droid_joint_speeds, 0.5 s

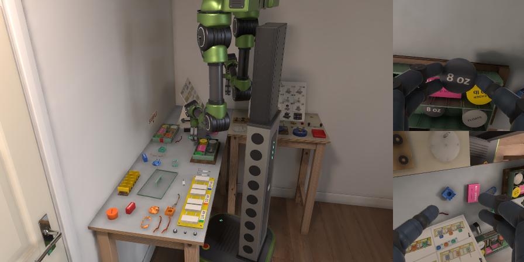R joints 56 -6 126 -6 -101 -164, 254 -474 251, -9 34 -94, -24 91 35, 48, tips 0 -33 145, 12 32 146, -12 32 147. L joints -44 -13 100 24 -54 141, 311 -54 75, 0 0 -100, 26 -96 0, 39, tips 0 29 145, 12 -27 146, -12 -26 146. Torso joints 832. Base. Camera -421 1431 893, 40 -81 -42, -90 -43 -1

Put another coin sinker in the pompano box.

[0.00, 0.00, -0.01, 0.00, 0.00, 0.00, 0.62, 0.000, 0.000, 0.000, 0.000, 0.000, 0.000, 0.000, 0.000, 0.000, -0.52, -0.29, 0.17, -0.37, 0.26, 0.61, 0.81, 0.000, 0.000, 0.000, 0.000, 0.000, 0.000, 0.000, 0.000, 0.000, 0.000, 0.000, 0.000, 0.000]
